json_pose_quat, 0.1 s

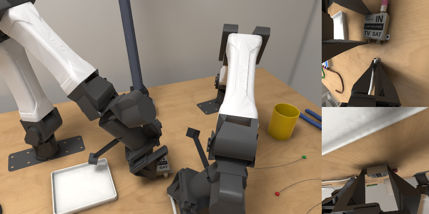R 240 -64 13, 16 60 -78, -96 26 0, 60. L 327 -41 15, -31 -48 -82, 24 79 -56, 11. Camera 673 -229 538, -74 34 -58, 41 91 0
{"right": {"position": [0.240, -0.064, 0.013], "rotation": [0.261, -0.573, 0.751, 0.199], "gripper": 0.060}, "left": {"position": [0.327, -0.041, 0.015], "rotation": [0.118, -0.164, -0.939, 0.278], "gripper": 0.011}}

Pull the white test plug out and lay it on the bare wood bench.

{"right": {"gripper": 0.074}, "left": {"position": [0.326, -0.044, 0.018], "rotation": [0.121, -0.165, -0.936, 0.287], "gripper": 0.022}}
